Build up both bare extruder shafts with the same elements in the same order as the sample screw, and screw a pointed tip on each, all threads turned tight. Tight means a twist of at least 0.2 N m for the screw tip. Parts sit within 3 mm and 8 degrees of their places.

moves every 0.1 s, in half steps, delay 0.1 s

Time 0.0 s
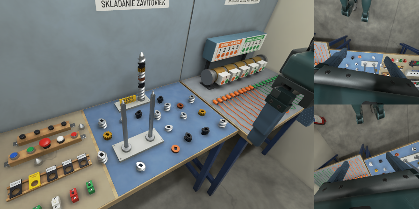C541 R625559335500600501408500461110e688528300 L558549293500600500408500462110e545530229

hold
B501501500
B503504501
B507509502
B511513502
B514517503
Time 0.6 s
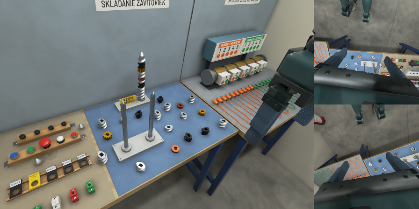C541 R622559335500600501408500461110e683528302 L555549293499600500408500461110e541530229

B517521504
B520525505
B523527505
B525530506
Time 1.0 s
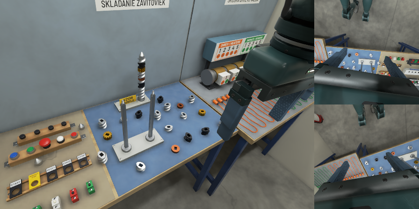C541 R611559338500600501408500460110e674528304 L544549295500600500408500460110e532530231

B527533506
B529535507
B530537507
B531538507
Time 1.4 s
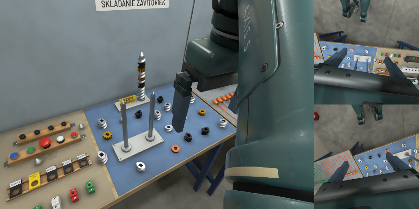C541 R591559343500600501409500458110e655528310 L525549299500600500409500459110e515530234

B531539507
B532539508
B531538508
B531537507
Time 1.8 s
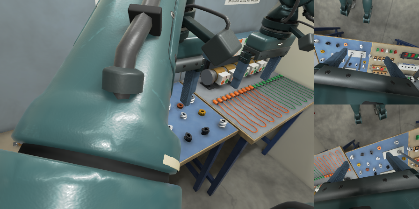C541 R568559347500600501410500456110e633528316 L503549302500600500410500457110e494530237

B530537507
B528535507
B526532506
B525530506
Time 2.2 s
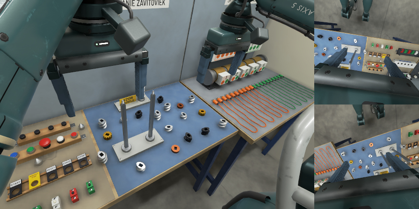C541 R544559352500600501411500454110e607528323 L480549305500600500411500455110e471530240

B523527505
B519524504
B516520504
B513516503
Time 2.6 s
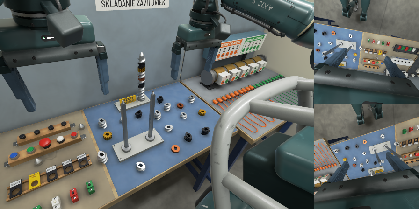C541 R529559355500600501412500453110e595528326 L466549307500600500411500453110e460530241

B510512502
B507508502
hold
hold
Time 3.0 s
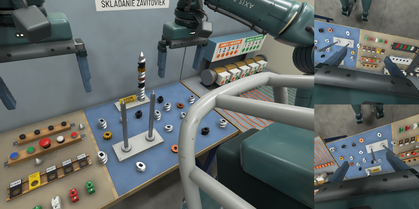C541 R522559356500600501412500452110e588528327 L459549307500600500412500453110e453530242

hold
R505506502497508499460e506504510
R510512504495518498460e511510521
R516518508492526497460e516516533
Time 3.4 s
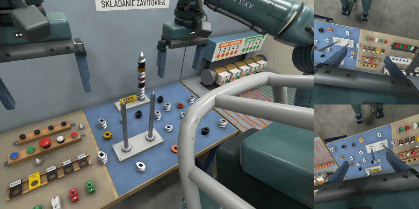C541 R522559356500600500411500454109e588528328 L459549307500600500412500453110e453530242

R520520511491532495463e518522538
R521520513490536496500e519520535
R519520514490538497500e515514522
R516518513490538497500
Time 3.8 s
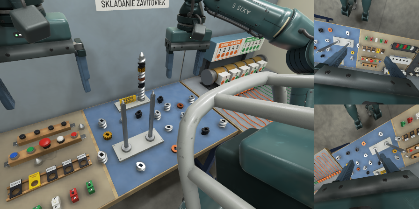C541 R526563358502600494403500476072e592532335 L459549307500600500412500453110e453530242

R514516514488538498500e514512518
R513514516489536500500e516518524
R511516517489536500500
R511512515490538502500
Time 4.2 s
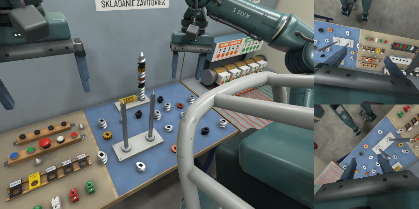C541 R530567362499599485400500507062e596535340 L459549307500600500412500453110e453530242

R509510516490538502500
R509510516490536502500e522518521
R509510516489536505500e524518521
R508506514489538505500e527514513
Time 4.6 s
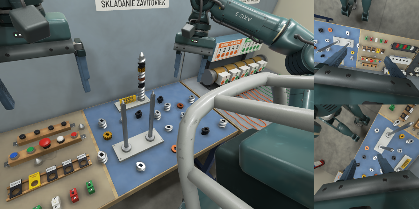C541 R531569365494598479405500531062e598537343 L459549307500600500412500453110e453530242

R507504512489538505500e528518515
R506504510490536506500e529518514
R509504511490536508500e533514506
R510502509492536508500e536516509
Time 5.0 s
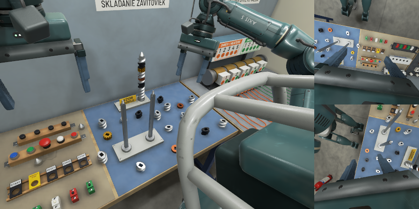C541 R533570367483595474417500556062e604541346 L459549307500600500412500453110e453530242

R510502509492536508500e539520510
R508504510490536508500e542520507
R509504507491536510500e544524506
R512506508492536512500e548526502
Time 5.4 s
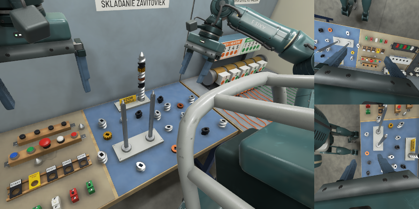C541 R535571370468591474438500578062e615546348 L459549307500600500412500453110e453530242

R515510509494536511500e550530501
R517514510494536511500e553534502
R520518511494536511500e556534499
R521524513496536510500e556542499
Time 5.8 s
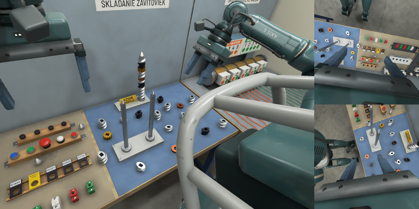C541 R538573372456587480458500591062e623551348 L459549307500600500412500453110e453530242

R522528512496536512500e557546496
R524534516496536512500e557550492
R527538517498538512500e555556492
R527544519500538511500
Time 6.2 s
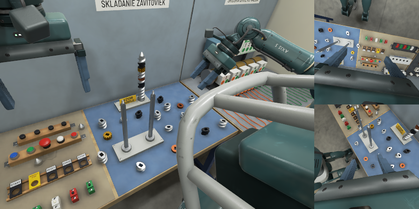C541 R543579375444582491483500599062e636561347 L459549307500600500412500453110e453530242

R528546521500536511500
R529550523500536511500e546562485
R529550523500536511500e541566485
R528554525502538510500
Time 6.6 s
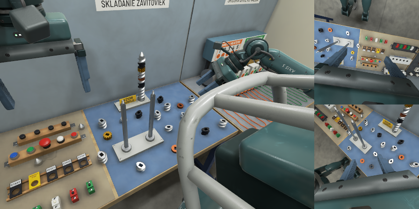C541 R549588379437577507511500599062e646573344 L459549307500600500412500453110e453530242

R525554524504536509500
R521554524505536511500
R520556527505536511500
R516554528504538509500
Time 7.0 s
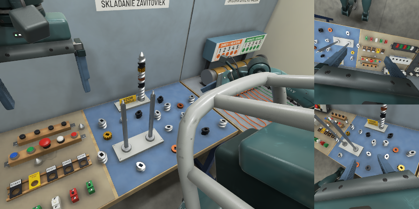C541 R554600385435571527538500593062e654586340 L459549307500600500412500453110e453530242

R511550526506536508500
R506540519506528508500
R502528514505520507500
R501514508
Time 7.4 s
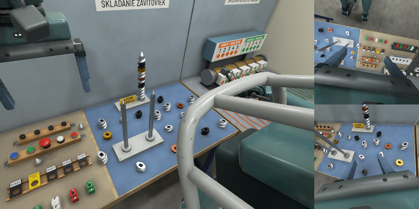C541 R557610390439566545560500580062e657594336 L459549307500600500412500453110e453530242

hold
R500500500
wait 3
R500500500500502500500
R498500501
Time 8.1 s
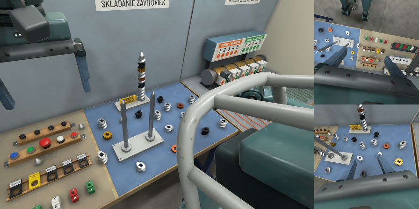C541 R557612391441564548563500577062e657594336 L459549307500600500412500453110e453530242

hold
hold
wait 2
L495502504503500501500
L489504511506498504500
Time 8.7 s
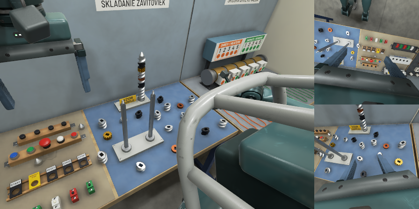C541 R557612391441564549564500577062e657594336 L459549307500600500412500453110e453530242

L481506521511496506500
L473508528516496507500
L464510534521496509500
L457508542525494514500
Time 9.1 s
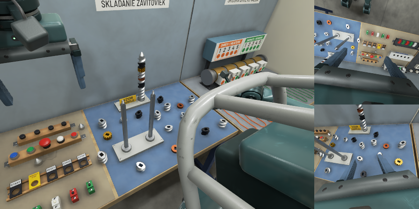C541 R557612391441564549564500577062e657594336 L454550312495599509413501451110e451531242

L447506550529494518500
L439504556532496519500
L433498558535498522500e484510487
L427490560539500527500e484512483
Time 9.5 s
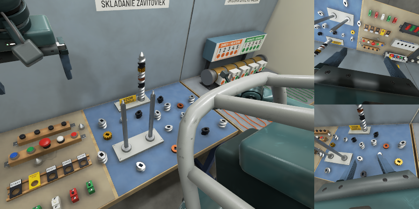C541 R557612391441564549564500577062e657594336 L442552323482594530415501448110e448534240

L426482563543502530500e480516482
L424474563544506534500e475520482
L426464563546510537500e475520482
L434456560547514541500
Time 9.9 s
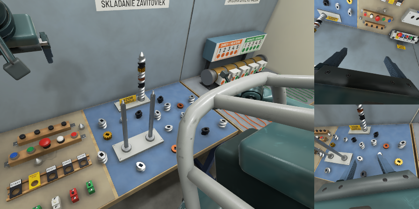C541 R556612391441564549564500577062e657594336 L427547337464574558414497450110e444537237

L444448553545518546500
L453440549544524553500
L465436542538530562500
L481438534532534571500e474528478
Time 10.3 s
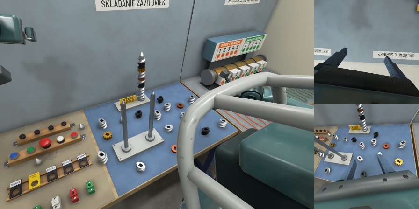C541 R557612391441564549564500577062e657594336 L415536348456536582410480460110e438542233

L495442524526534584500e476528479
L508454514519532594500e476530479
L516470508509528600500
L521484504502524605500
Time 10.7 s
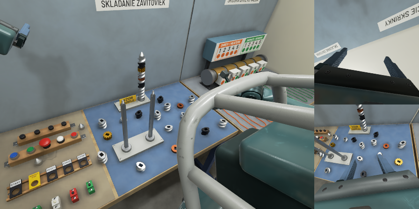C541 R557612391441564549564500577062e657594336 L415525353468496595431433474110e432548229

L524500501499518608500
L527514498498514611500
L529528497495512610500
L528540495495510608500
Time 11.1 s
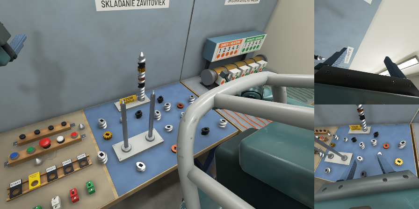C541 R556612391441564549564500577062e657594336 L420525353490480597498402480110e428555227

L528550495495510604500
L526558494495510597500
L523562493494512591500
L520566492496512584500
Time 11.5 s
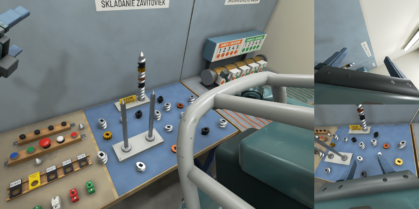C541 R556612391441564549564500577062e657594336 L426536352511485598565426481110e425560225

L515566489495512573500
L513564490495512567500
L511560491495512561500
L507554491495510550500
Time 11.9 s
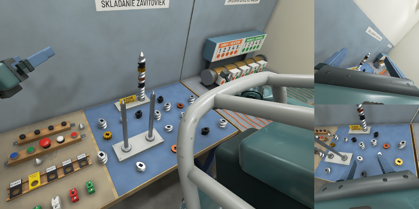C541 R557612391441564549564500577062e657594336 L429552349525500597594475475110e423566223

L504544490497508540500
L503536492498508531500
L502528495497506523500
L500516496497504514500
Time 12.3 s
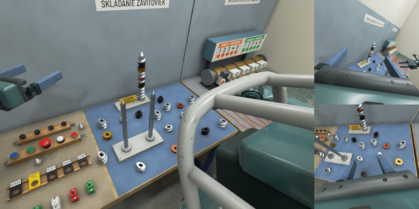C541 R557612391441564549564500577062e657594336 L430559348529508595596496471110e422568222

L499506498
hold
L500500500500500500500
hold
L500500500500500500460
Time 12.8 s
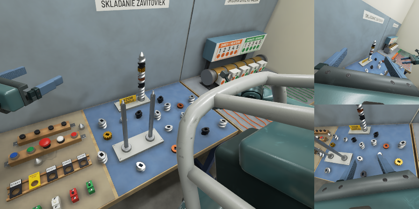C541 R557612391441564549564500577062e657594336 L430561347530510595595500470110e422568222

L500514494496496500460
L499536483488492503460
L499548477484488504464
L499550477483488505500
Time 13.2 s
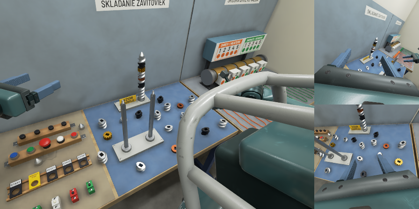C541 R557612391441564549564500577062e657594336 L430567345525517595597500475080e423568218

L499550477484488504500
L499550477484488502500
L499562470477486503500
L497578460472482505500
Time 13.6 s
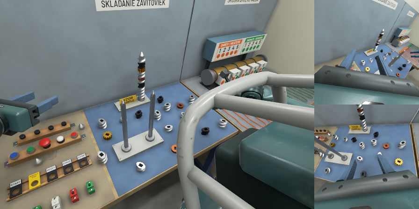C541 R557612391441564549564500577062e657594336 L430578339516530594599499484062e422574213

L496590454469478504500
L497594451468476502500e492566482
L497594451468478502500e495560487
L497594450468478500500e497550488
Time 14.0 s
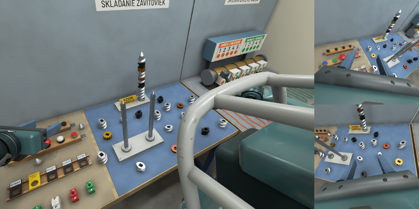C541 R557612391441564549564500577062e657594336 L429596330502548588600499498062e421584210

L499580455472480501500e499536492
L499562466478484498500e500522496
L500538478487490499500
hold
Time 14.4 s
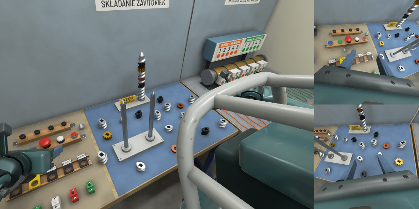C541 R557612391441564549564500577062e657594336 L429612322491563577599500512062e421593207

L499504498498500501500
hold
L501500502
hold
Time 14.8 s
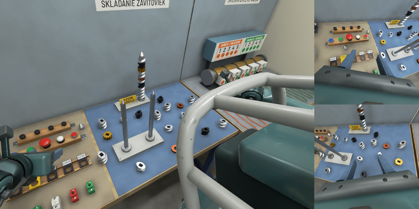C541 R556612391441564549564500577062e657594336 L429612321491564576599500512062e421593207

R500502500 L500500500
R500512500e500510500 L500512500e500512500
R500528500e500528500 L500528500e500528500
R500542500e500542500 L500544500e500542500
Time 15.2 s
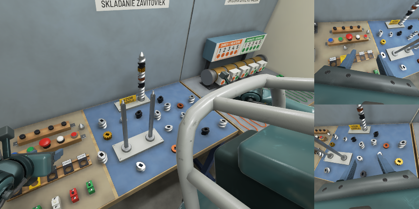C541 R557614391441564549564500577062e657595336 L429614322491564576599500512062e421594207

R500550500e500546500 L500546500e500546500
R500548500e500546500 L500548500e500546500
R500542500e500544500 L500542500e500544500
R500526500e498532501 L500526500e499532503
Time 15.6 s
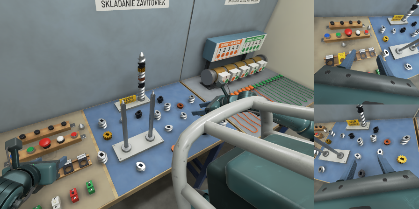C541 R557624391441564549564500577062e657604336 L429624322491564576599500512062e421603207

hold
hold
hold
hold
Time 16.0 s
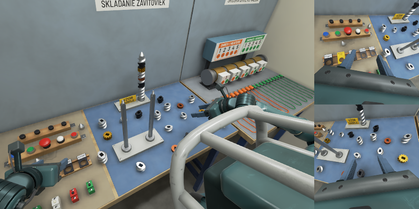C541 R557626391441564549564500577062e657608336 L429626322491564576599500512062e421607207

L500502500
R508502499
R527502498
R553502498
R579500502
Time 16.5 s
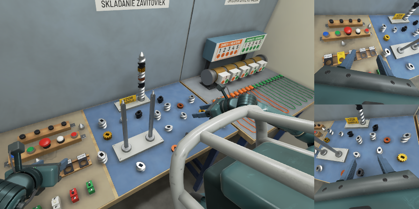C541 R560627391441564549564500577062e660614332 L429626322491564576599500512062e421607207

R596496508
R601492515500498500500
R602488521e509554458
R600484528e502540473
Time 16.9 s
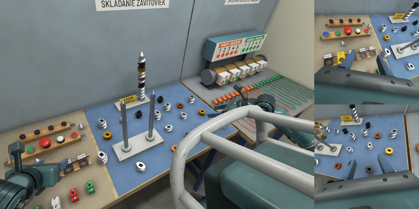C541 R581626393440564548563500578062e663627321 L429626322491564576599500512062e421607207

R596480534e498522490
R595478541e499506498
R594476544e499496507
R592480544
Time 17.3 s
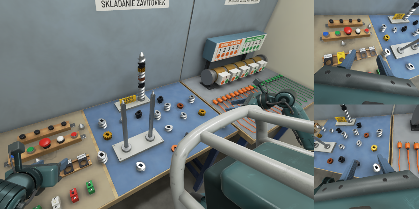C541 R602621400440564548563501578062e663630320 L429626322491564576599500512062e421607207

R588490535
R571508516502500499500
R552526494
R524548473501504497500e498548464
